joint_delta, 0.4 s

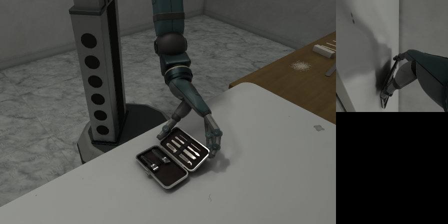R joints 70 87 69 -35 -53, 282 -666 21, -28 -63 -72, 86 -50 10, 96, tips 8 -6 124, 22 114 121, 5 122 117. Torso joints 807. Camera 275 -1113 451, -5 79 -61, 100 8 3

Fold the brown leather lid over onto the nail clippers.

R501492490541547498t499504501i500500500m500497501
